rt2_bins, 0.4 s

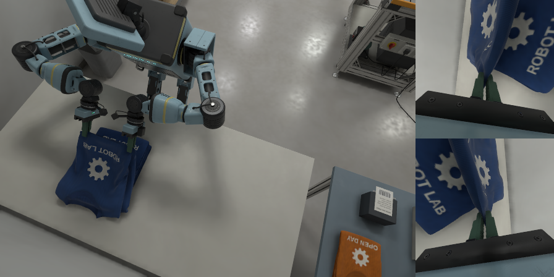R 553 -108 164, 71 -2 -70, 70 0 71, 7. L 553 109 162, 71 0 -71, -71 0 -71, 7. Base. Camera 843 524 1159, -41 -10 -91, -32 95 4

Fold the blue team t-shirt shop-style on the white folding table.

0 107 128 104 129 132 129 241 107 128 105 129 133 128 240 128 128 128
